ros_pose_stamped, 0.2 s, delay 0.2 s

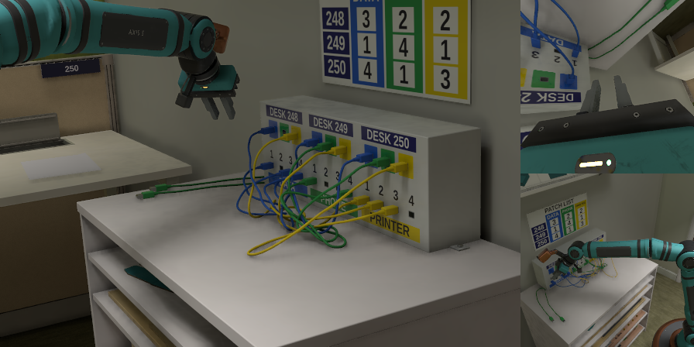R 882 258 178, 58 28 -77, -45 89 -1, 25. Camera -194 -963 436, 67 70 -24, 71 -70 -6
pose: {position: {x: 0.8824, y: 0.2581, z: 0.1785}, orientation: {x: -0.220, y: 0.913, z: 0.075, w: 0.334}}
gripper: {position: 0.0255}

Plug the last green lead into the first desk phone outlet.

pose: {position: {x: 0.8699, y: 0.3010, z: 0.1590}, orientation: {x: -0.510, y: 0.789, z: 0.184, w: 0.288}}
